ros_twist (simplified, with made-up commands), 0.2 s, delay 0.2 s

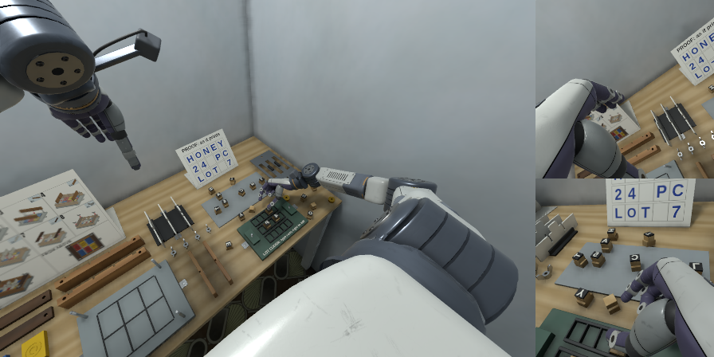R 495 -369 915, -3 71 -70, 100 3 -2, 23, tips 15 20 124, 15 72 125, 6 44 67, -10 41 60, -22 40 54. L 517 -47 1350, 0 0 -100, -100 0 0, 96, tips 15 12 123, 21 -106 124, 4 -106 125, -13 -107 122, -28 -104 102. Camera 109 -52 1595, 52 -44 -74, -65 -76 0

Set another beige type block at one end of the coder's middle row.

right_twist: {linear: {x: 0.193, y: 0.039, z: 0.003}, angular: {x: -1.14, y: -0.20, z: 0.39}}
right_gripper: {position: 0.022}
right_thumb: {thumb_x: 0.000, thumb_y: 0.000, thumb_z: 0.000}
right_index: {index_x: 0.000, index_y: 0.000, index_z: 0.000}
right_middle: {middle_x: 0.000, middle_y: 0.000, middle_z: 0.000}
right_ring: {ring_x: 0.000, ring_y: 0.002, ring_z: 0.005}
right_little: {little_x: -0.002, little_y: 0.000, little_z: 0.005}
left_twist: {linear: {x: 0.000, y: 0.000, z: 0.000}, angular: {x: 0.00, y: 0.00, z: 0.00}}
left_gripper: {position: 0.096}
left_thumb: {thumb_x: 0.000, thumb_y: 0.000, thumb_z: 0.000}
left_index: {index_x: 0.000, index_y: 0.000, index_z: 0.000}
left_middle: {middle_x: 0.000, middle_y: 0.000, middle_z: 0.000}
left_ring: {ring_x: 0.000, ring_y: 0.000, ring_z: 0.000}
left_little: {little_x: 0.000, little_y: 0.000, little_z: 0.000}
